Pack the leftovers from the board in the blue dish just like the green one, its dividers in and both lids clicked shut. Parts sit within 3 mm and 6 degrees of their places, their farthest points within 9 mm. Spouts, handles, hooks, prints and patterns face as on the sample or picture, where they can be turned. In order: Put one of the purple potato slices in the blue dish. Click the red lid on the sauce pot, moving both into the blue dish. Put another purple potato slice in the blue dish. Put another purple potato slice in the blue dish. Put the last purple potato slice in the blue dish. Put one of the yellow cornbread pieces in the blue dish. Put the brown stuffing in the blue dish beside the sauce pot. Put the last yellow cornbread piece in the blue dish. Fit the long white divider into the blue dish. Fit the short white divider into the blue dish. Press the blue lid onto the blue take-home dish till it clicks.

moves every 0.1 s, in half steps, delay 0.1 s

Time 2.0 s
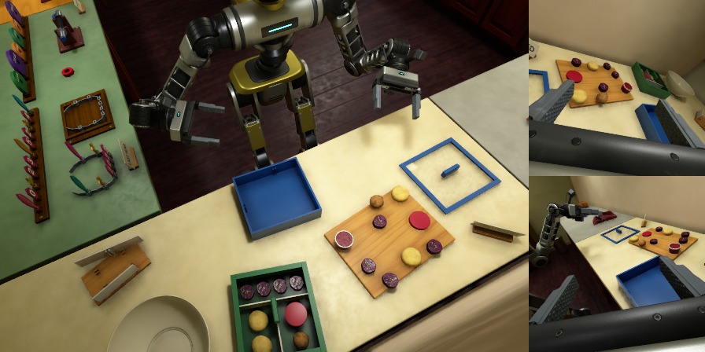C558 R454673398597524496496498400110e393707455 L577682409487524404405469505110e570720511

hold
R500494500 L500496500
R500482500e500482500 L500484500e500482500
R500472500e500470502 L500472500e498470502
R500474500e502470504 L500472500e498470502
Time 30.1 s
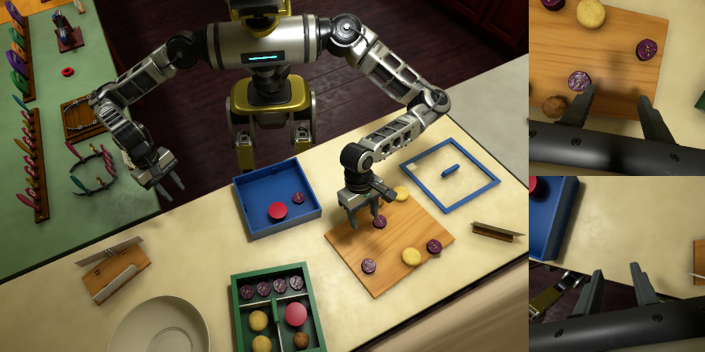C558 R418701361527594479437500422036e363673427 L555713339521593470417500445058e595670406

L606500470498464500500
L606500472498466498500
L604500472498466498500
L602500472500466498500
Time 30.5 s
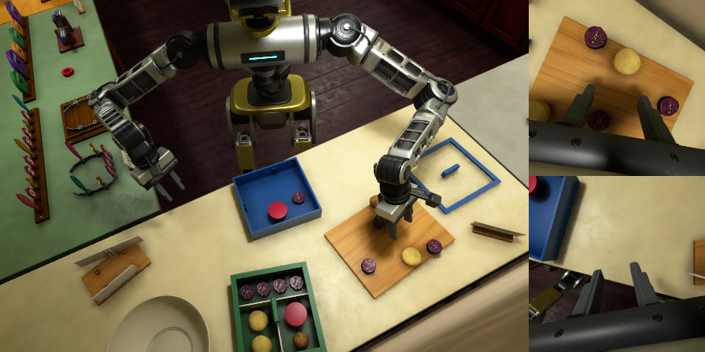C558 R418701361527594479437500422036e363673427 L578713333528593475434500425058e599668409

L594502473500464498500
L581508478498466498500
L561516483498474498500
L541522489498484500500
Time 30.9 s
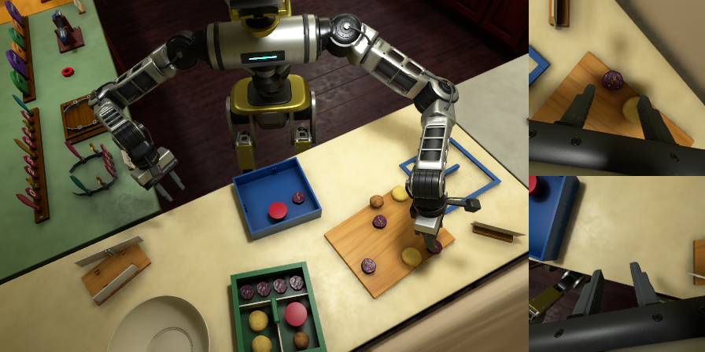C558 R418701361527594479437500422036e363673427 L596715328534592482454500411058e598667407

L520516495500492500500
hold
hold
hold
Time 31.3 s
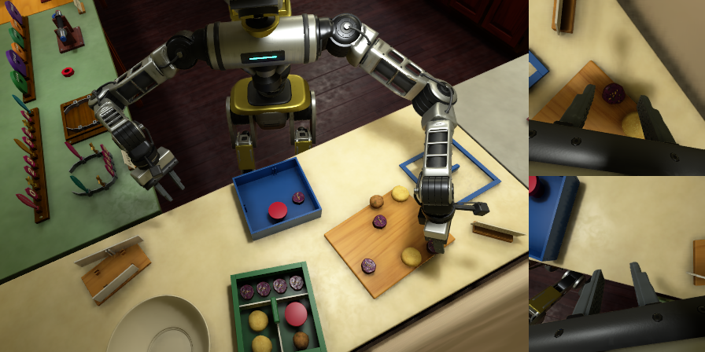C558 R418701361527594479437500422036e363673427 L598717328535592484457500410058e597668407

L502526500498500498500
L500550500
L498562500
L500556500
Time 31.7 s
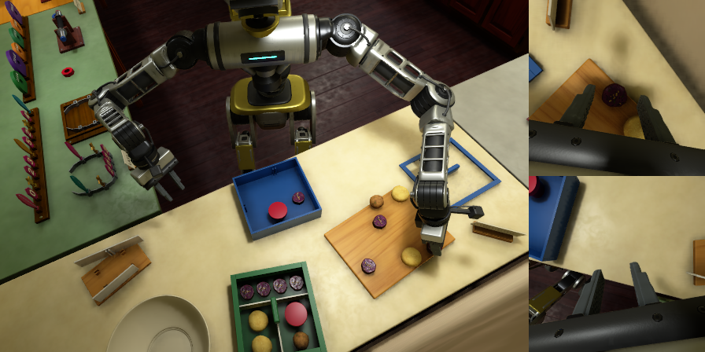C558 R418701361527594479437500422036e363673427 L598725328535592483457500410058e596671407

L500542500
L500524500
L500512500
L500504500
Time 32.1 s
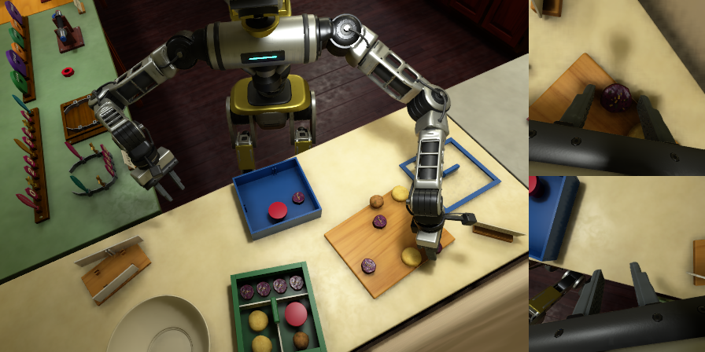C558 R418701361527594479437500422036e363673427 L599732328535592483457500410058e595673407

hold
hold
L500500500500498500476
hold
hold
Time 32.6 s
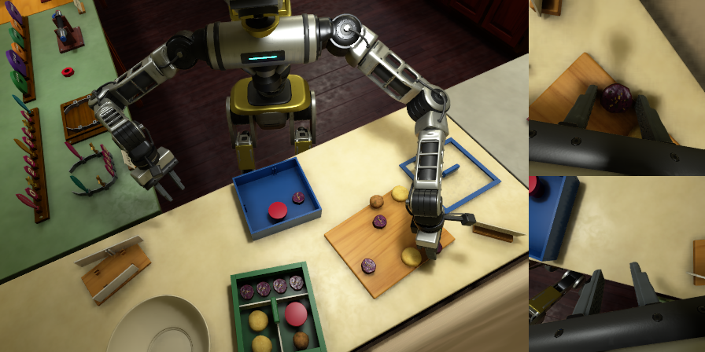C558 R418701361527594479437500422036e363673427 L598732328536592483458500409039e595673407

hold
L500500500500500500493
L500500500500500500504
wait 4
L498470500500502500500
L492440503500506500500
L471424510500508500500
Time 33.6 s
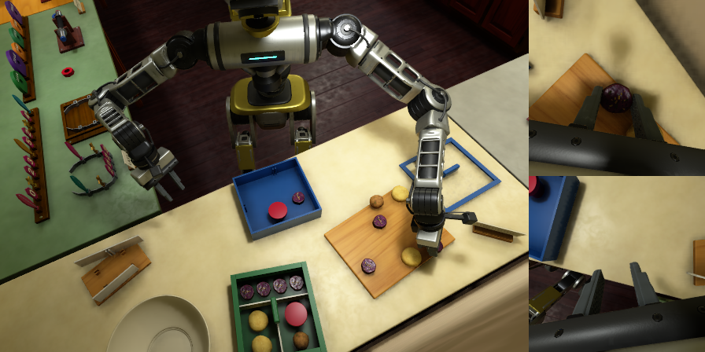C558 R418701361527594479437500422036e363673427 L598726328535592482456499410039e596671407

L445428520500512500500
L422450530502512500500e508484503
L406474535502512500500
L399490538500510500500
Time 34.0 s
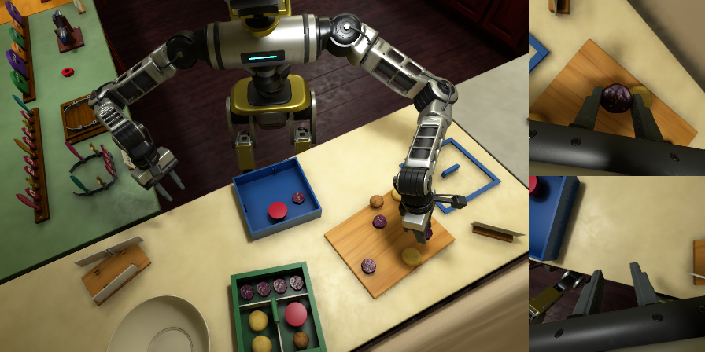C558 R418701361527594479437500422036e363673427 L582714333534592479448500414039e598668408

L397500540500510500500
L397502540502510500500
L397502538502510500500
L397502538500510500500e472508470
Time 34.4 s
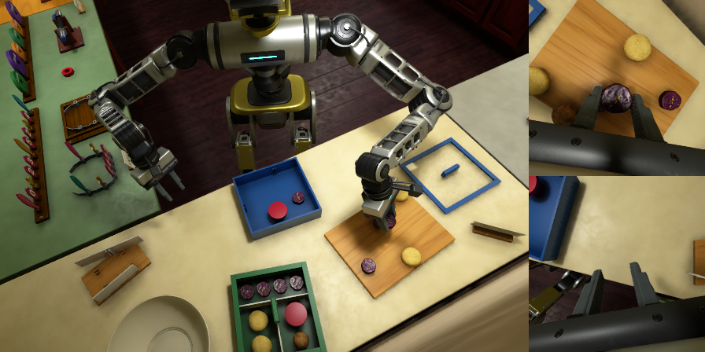C558 R418701361527594479437500422036e363673427 L560714342533592477442500418039e594672404

L399500538500510502500e471490462
L399498538500510502500e467476454
L397500538502510500500e460472449
L397502538502510500500e448468444
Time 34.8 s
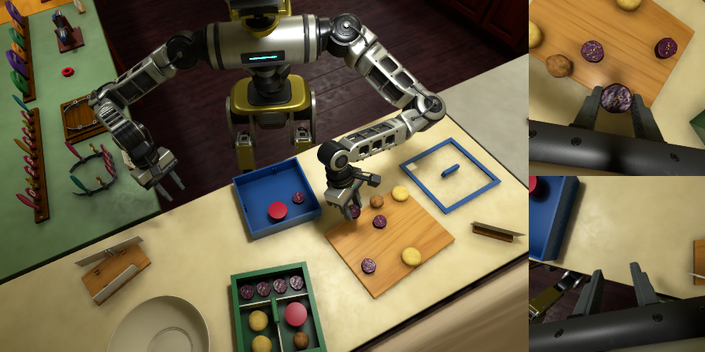C558 R418701361527594479437500422036e363673427 L535714351531592474435500424039e586668395

L399502538502510500500e442464444
L400502537500512502500e434462447
L404508537500512502500e430460451
L428516527500508500500e441472464
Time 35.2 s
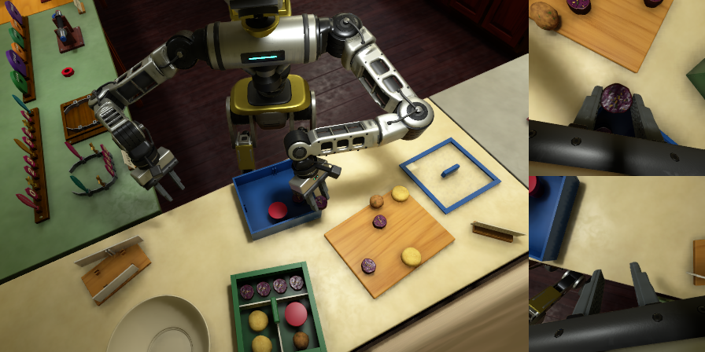C558 R418701361527594479437500422036e363673427 L516715358528592472430500429039e572660383

L453522518500504500500e458496481
L479516508e481506493
L494506502502502502500
L500500500
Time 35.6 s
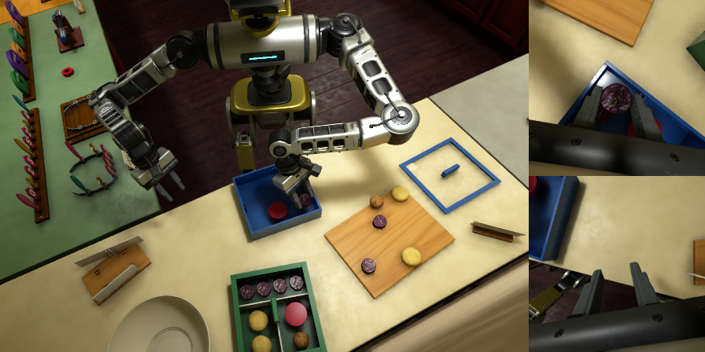C558 R418701361527594479437500422036e363673427 L510718360528592472428500430039e566660381

L500500500500500500500
hold
L500504500500500500508
L500522500500502500500
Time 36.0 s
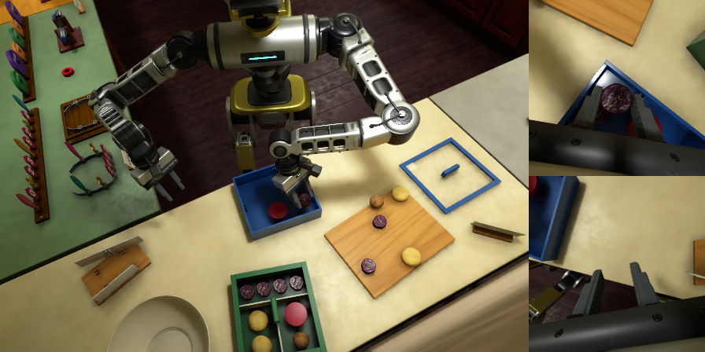C558 R418701361527594479437500422036e363673427 L510719361527592472428500430039e566660381

L502542498
L500556498498502500500
L500558500
L500546502
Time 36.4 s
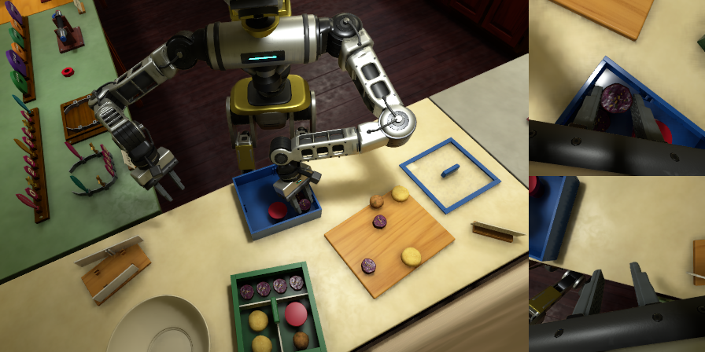C558 R418701361527594479437500422036e363673427 L510729360527592471428500431039e566665382

L500530500
L500516500
L500508500500500500510
L500504500500500500505
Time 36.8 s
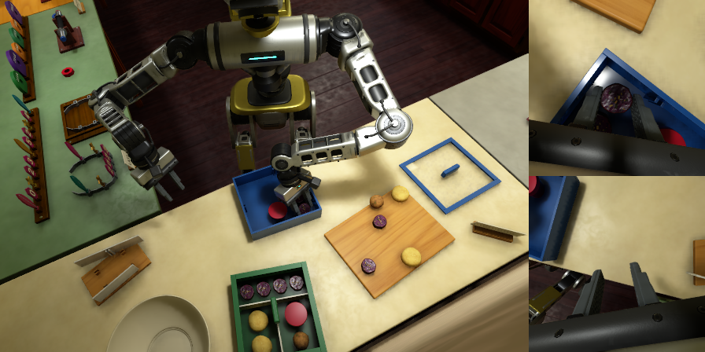C558 R418701361527594479437500422036e363673427 L510734360527592471428499431050e565667382

hold
hold
hold
hold
L500470500
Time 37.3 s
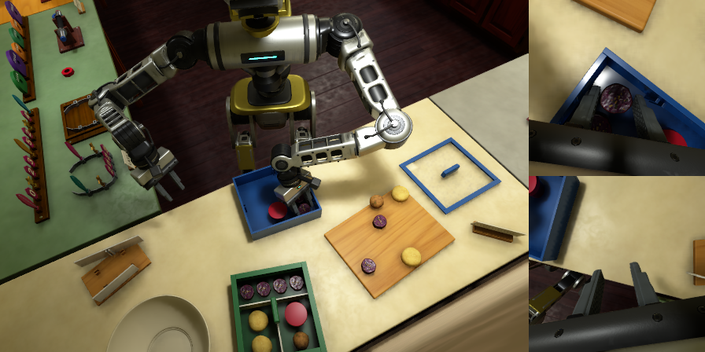C558 R418701361527594479437500422036e363673427 L510734360527592471428500431044e565668382

L500440500
L507418491500494500500e509456491
L517414483500486500500e512452493
L535432463500476500500
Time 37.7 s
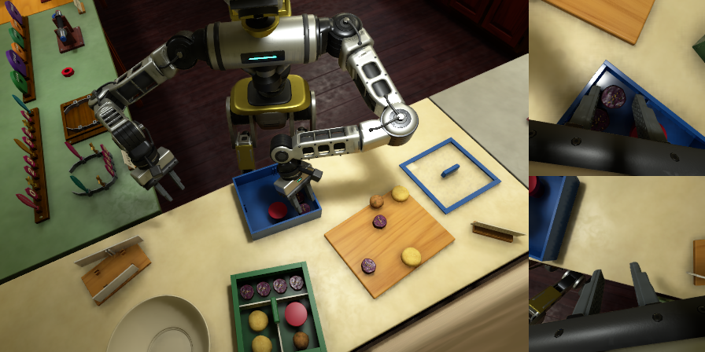C558 R418701361527594479437500422036e363673427 L512718359528592472431499428044e568659381

L552460444502470500513
L565482429502468500500
L570494423500470500500
L572498420500472500500
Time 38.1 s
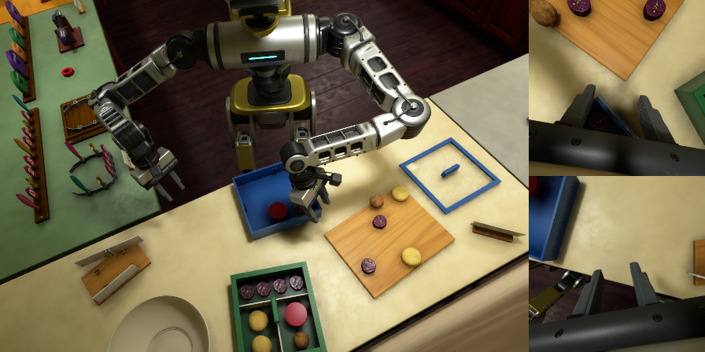C558 R418701361527594479437500422036e363673427 L525713345534592480449500414057e573656383

L572500420500472500500
L570500421500472500500
L570500423498472500500
L569502425498470500500
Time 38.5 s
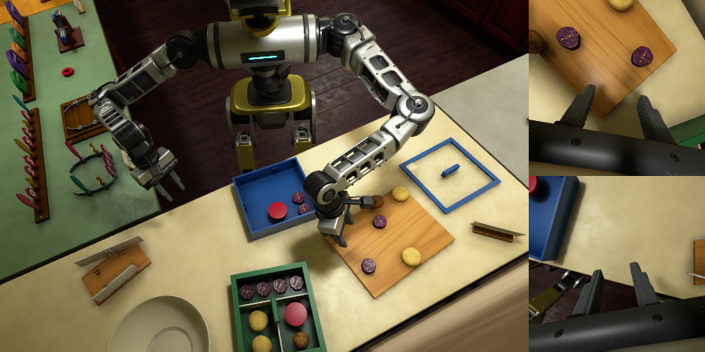C558 R418701361527594479437500422036e363673427 L540713328537592488468500405057e573655383

L563508431500470500500
L548518446500476500500
L530524466498486498500
L513518483498494498500
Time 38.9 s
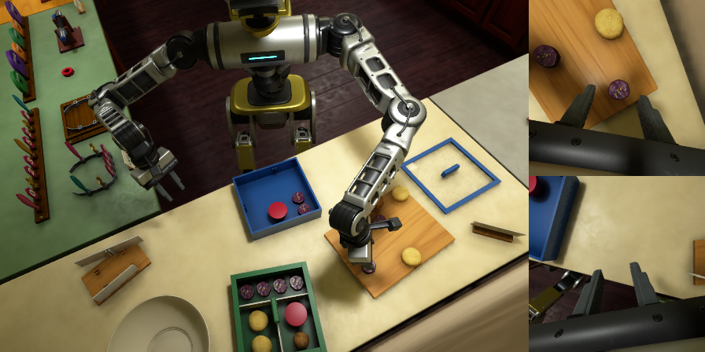C558 R418701361527594479437500422036e363673427 L551716316538592495486501401057e567656380

hold
hold
hold
L500526498
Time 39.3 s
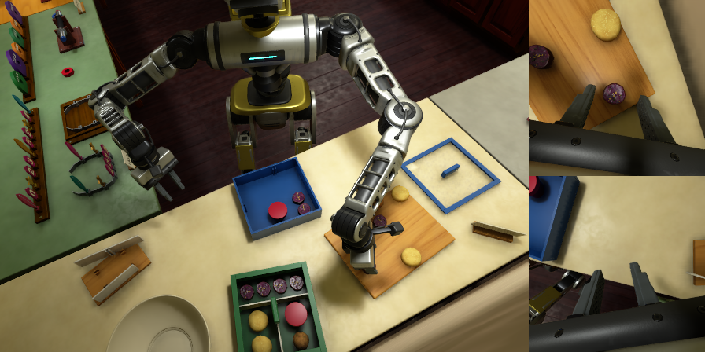C558 R418701361527594479437500422036e363673427 L552717315539592495487500401057e566656380

L500552498
L498564500
L498558500
L500542500
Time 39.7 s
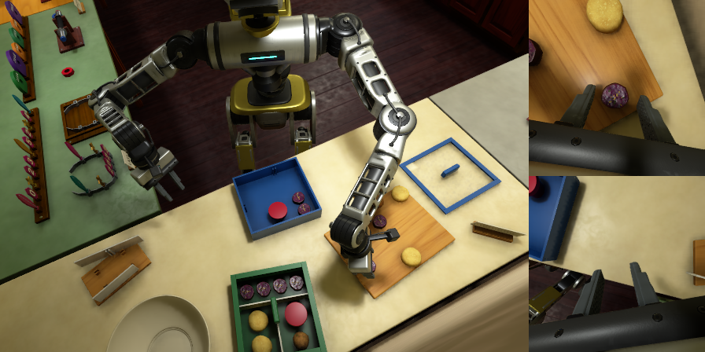C558 R418701361527594479437500422036e363673427 L551729315539592495486500401057e563662380

L502524500
L500510500
L498502500500498500500
L498500500
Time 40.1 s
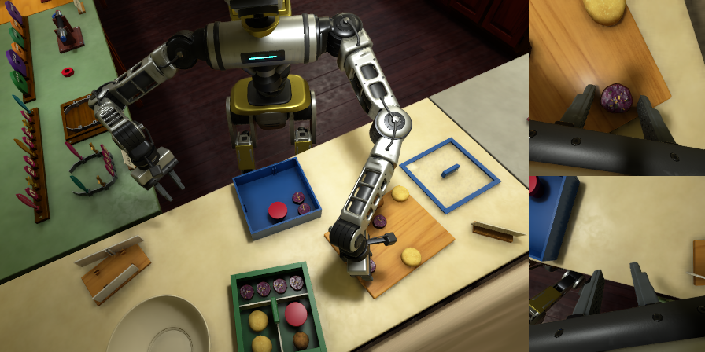C558 R418701361527594479437500422036e363673427 L552732315539592495487500401057e562663380

hold
L500500500500500500476
hold
hold
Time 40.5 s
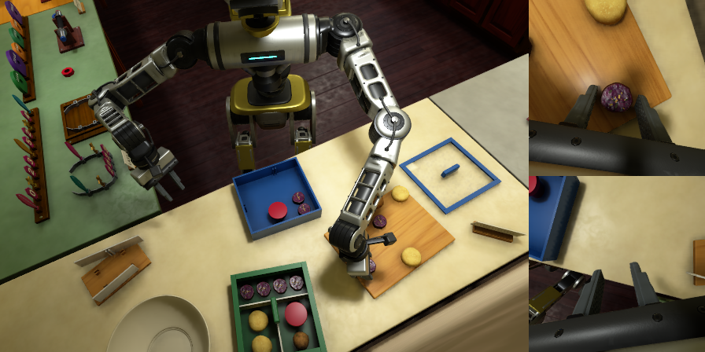C558 R418701361527594479437500422036e363673427 L551732315539592495487500401039e562664380

hold
hold
L500500500500500500493
L500500500500500500504
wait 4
L500470502500504500500
L494440506500510500500
L480424524500518500500
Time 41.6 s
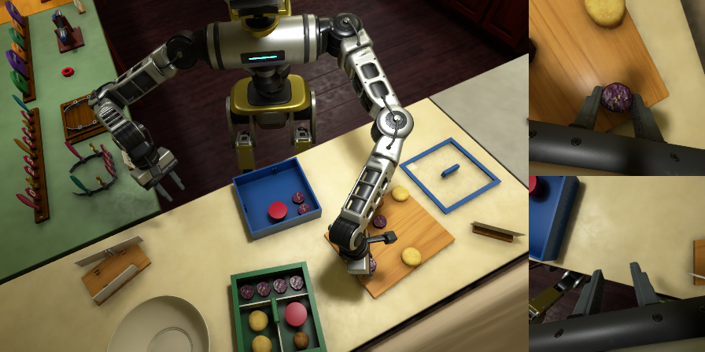C558 R418701361527594479437500422036e363673427 L551726316538592494484500401039e565660380

L465428547500524500500
L451448570500524500500
L442474583502522500500
L436492589502520500500e519496509
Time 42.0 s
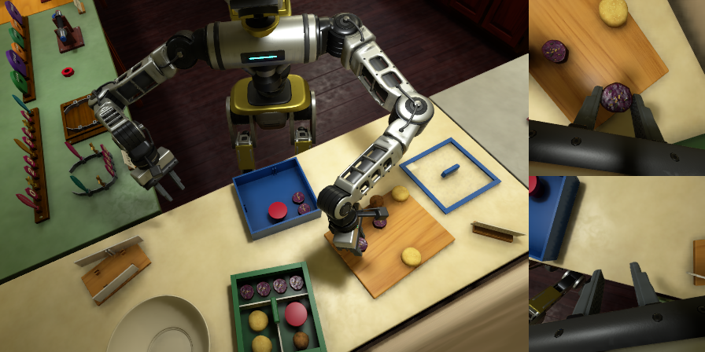C558 R418701361527594479437500422036e363673427 L541714329537592486467499406039e575656384

L437500591502520500500e510498505
L437502591502520500500
L435504591502520500500
L433504591502520500500
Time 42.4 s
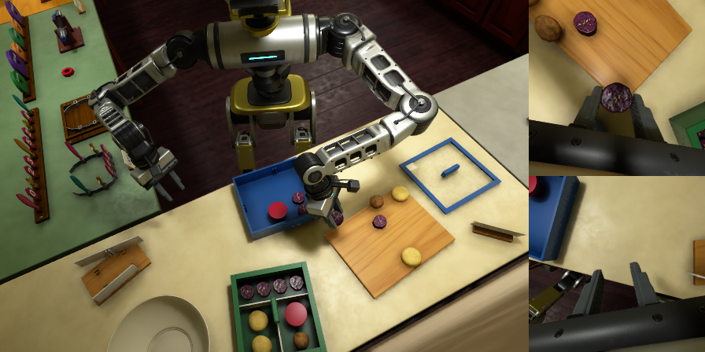C558 R418701361527594479437500422036e363673427 L527714348535592481453500412039e575656384

L433502591500520500500e475498486
L434502589500520500500e464490481
L434502589502520500500e452482475
L436504587502522500500e440480474
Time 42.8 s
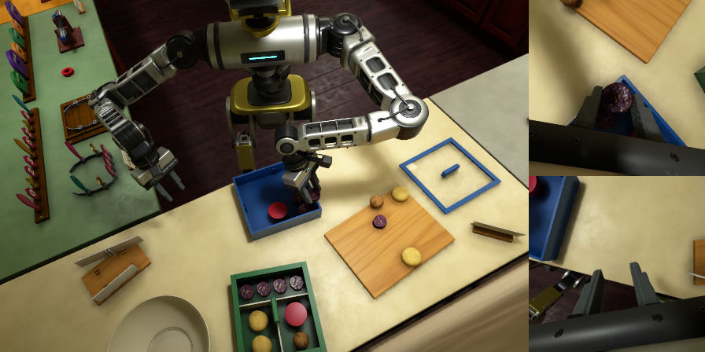C558 R418701361527594479437500422036e363673427 L513714368531592476440500420039e567655380

L440508583502522500500
L453516566502516500500
L469524542502510502500
L485518519500506502500
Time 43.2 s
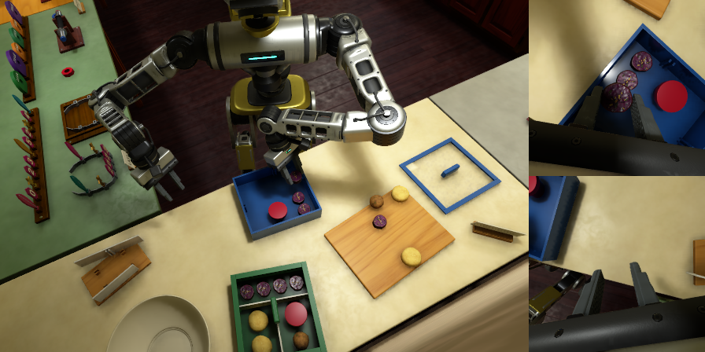C558 R418701361527594479437500422036e363673427 L503718382528592473430500428039e556657377

hold
hold
hold
L500522500500500498508
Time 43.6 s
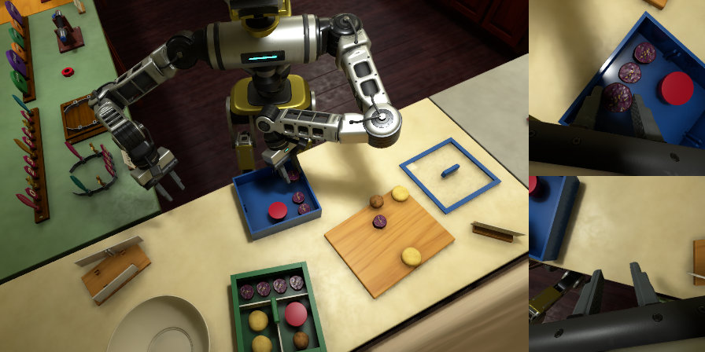C558 R418701361527594479437500422036e363673427 L502718382527592472430500429039e556657377

L500544500
L498556500
L500556500
L500546500
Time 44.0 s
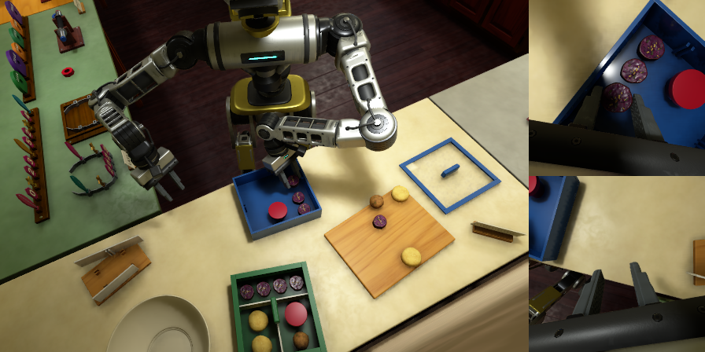C558 R418701361527594479437500422036e363673427 L502729382528592473430501429039e554663378

L500530500
L500516500
L500508500500502500510
L500504500502500500506
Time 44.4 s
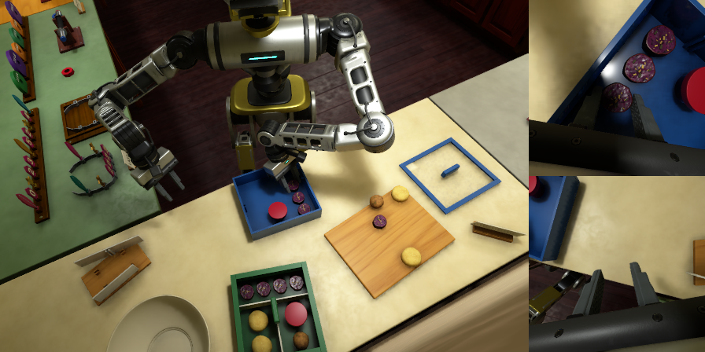C558 R418701361527594479437500422036e363673427 L502734382528592472429500429045e554666379

hold
L500500500500500500500
hold
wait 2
L500472500
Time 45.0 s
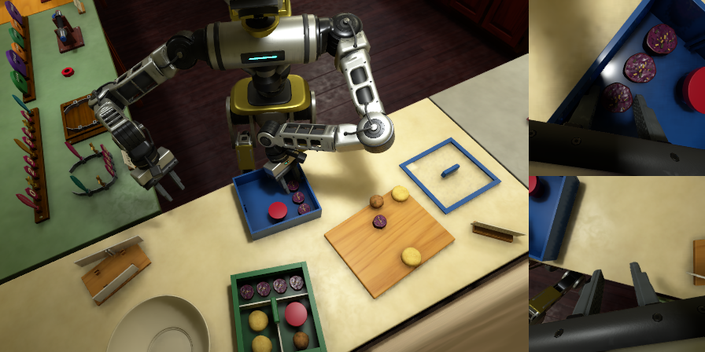C558 R418701361527594479437500422036e363673427 L502734382528592473429501429045e554666379

L502444498
L508420493500504502500e518450493
L519414489502508502500e534438495
L544432475502512502500e567446509
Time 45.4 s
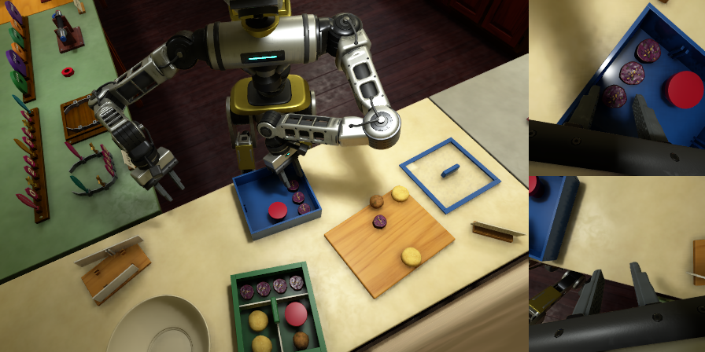C558 R418701361527594479437500422036e363673427 L504719381526592472427500432045e558656377

L571458461504516502512e600460529
L587480451504518502500e612464544
L588494449502518502500
L588500449502516502500
